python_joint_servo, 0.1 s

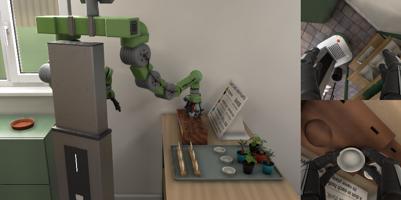R joints 15 32 13 54 137 123 58, 608 -335 78, 1 0 -100, 43 90 0, 40, tips 19 -28 146, 18 28 146, -18 29 146, -18 -29 146. L joints -10 -48 68 92 122 145 -77, 340 150 117, 0 0 -100, 87 -49 0, 126, tips 18 74 147, 18 -74 147, -18 -74 147, -18 74 147. Torso joints 763. Base. Camera -1218 -906 797, 86 41 -31, 43 -90 -1
right.servo_j([0.256, 0.566, 0.226, 0.950, 2.398, 2.151, 1.011])
right.gripper.move(0.040)
right.move_thumb(0.019, -0.028, 0.146)
right.move_index(0.018, 0.028, 0.146)
right.move_middle(-0.018, 0.029, 0.146)
right.move_ring(-0.018, -0.029, 0.146)
left.servo_j([-0.180, -0.844, 1.186, 1.604, 2.135, 2.530, -1.338])
left.gripper.move(0.126)
left.move_thumb(0.018, 0.074, 0.147)
left.move_index(0.018, -0.074, 0.147)
left.move_middle(-0.018, -0.074, 0.147)
left.move_ring(-0.018, 0.074, 0.147)
torso.move(0.763)
base.move(0.000, 0.000, 0.000)

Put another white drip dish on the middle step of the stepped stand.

right.servo_j([0.256, 0.571, 0.218, 0.944, 2.407, 2.136, 1.018])
right.gripper.move(0.041)
right.move_thumb(0.019, -0.029, 0.146)
right.move_index(0.018, 0.029, 0.146)
right.move_middle(-0.018, 0.030, 0.146)
right.move_ring(-0.018, -0.030, 0.146)
left.servo_j([-0.181, -0.842, 1.187, 1.602, 2.134, 2.531, -1.339])
